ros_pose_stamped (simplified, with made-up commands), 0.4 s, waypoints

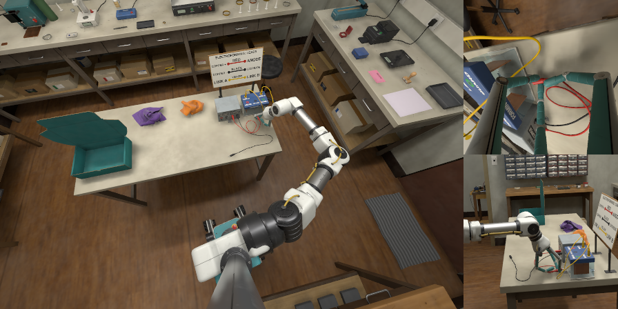R 669 -470 839, 47 8 -88, -58 77 -24, 11, tips 0 -9 199, 12 7 167, -11 7 201. Base. Camera 84 -34 1820, 37 -15 -92, -38 -93 0
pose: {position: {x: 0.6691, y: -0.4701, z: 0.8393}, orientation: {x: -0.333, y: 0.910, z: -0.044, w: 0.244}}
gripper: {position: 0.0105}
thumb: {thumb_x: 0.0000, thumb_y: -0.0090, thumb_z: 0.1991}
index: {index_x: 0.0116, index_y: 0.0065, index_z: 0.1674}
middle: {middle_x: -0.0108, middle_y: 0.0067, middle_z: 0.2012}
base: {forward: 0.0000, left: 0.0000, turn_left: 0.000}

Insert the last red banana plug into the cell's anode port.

pose: {position: {x: 0.6759, y: -0.4638, z: 0.9984}, orientation: {x: -0.436, y: 0.857, z: -0.090, w: 0.260}}
gripper: {position: 0.0000}
thumb: {thumb_x: 0.0000, thumb_y: 0.0023, thumb_z: 0.1947}
index: {index_x: 0.0117, index_y: 0.0067, index_z: 0.1675}
middle: {middle_x: 0.0032, middle_y: -0.0089, middle_z: 0.1942}
base: {forward: 0.0001, left: 0.0000, turn_left: 0.000}
